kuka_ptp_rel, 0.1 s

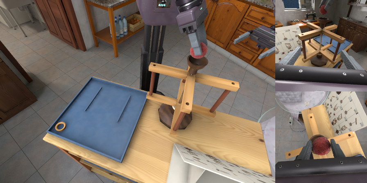R joints 115 36 -89 117 -68 8 -53, 467 9 443, 34 41 -85, 77 -64 0, 50. L joints 74 111 -94 119 -18 59 -126, 376 293 360, 30 -92 -26, -95 -31 0, 110. Torso joints 885. Base. Camera 830 -241 690, -63 9 -77, 13 99 1

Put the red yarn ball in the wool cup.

R: PTP_REL {A1 -0.45, A2 -0.71, A3 -0.17, A4 0.06, A5 0.29, A6 -0.79, A7 0.50}
R: GRIP(40.3)
L: PTP_REL {A1 0.00, A2 -0.03, A3 -0.01, A4 0.02, A5 0.01, A6 -0.05, A7 0.01}
